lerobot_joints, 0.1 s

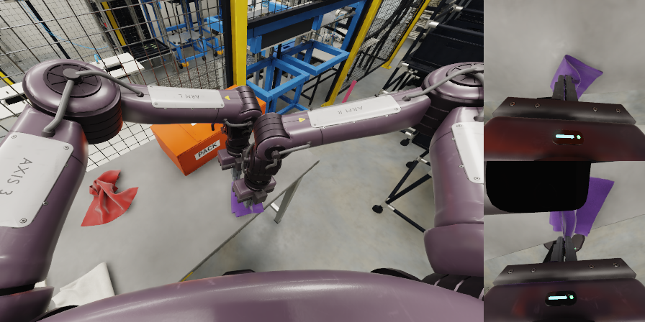R joints 99 31 -110 119 -64 2 158, 367 -52 86, -4 14 -99, 31 -94 -15, 4. L joints 101 -2 -117 75 -73 25 2, 466 -21 86, -16 7 -98, 28 -95 -11, 3. Torso joints 769. Base. Head -6 53. Camera 131 -9 621, 60 -6 -80, -10 -100 0
{"right_j1.pos": 99.1, "right_j2.pos": 30.7, "right_j3.pos": -110.4, "right_j4.pos": 118.9, "right_j5.pos": -64.4, "right_j6.pos": 1.9, "right_j7.pos": 158.5, "right_grip.pos": 3, "left_j1.pos": 101.0, "left_j2.pos": -1.8, "left_j3.pos": -116.6, "left_j4.pos": 74.6, "left_j5.pos": -72.8, "left_j6.pos": 25.4, "left_j7.pos": 2.0, "left_grip.pos": 2, "t1.pos": 768.6, "forward.pos": 0.0, "left.pos": 0.0, "turn_left.pos": 0.0, "pan.pos": -5.6, "tilt.pos": 52.7}

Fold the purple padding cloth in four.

{"right_j1.pos": 97.4, "right_j2.pos": 35.0, "right_j3.pos": -113.2, "right_j4.pos": 117.6, "right_j5.pos": -61.6, "right_j6.pos": 1.7, "right_j7.pos": 153.7, "right_grip.pos": 0, "left_j1.pos": 98.2, "left_j2.pos": -9.0, "left_j3.pos": -119.3, "left_j4.pos": 65.0, "left_j5.pos": -73.0, "left_j6.pos": 27.6, "left_j7.pos": 0.0, "left_grip.pos": 0, "t1.pos": 769.6, "forward.pos": 0.0, "left.pos": -0.1, "turn_left.pos": 0.0, "pan.pos": -5.6, "tilt.pos": 52.7}
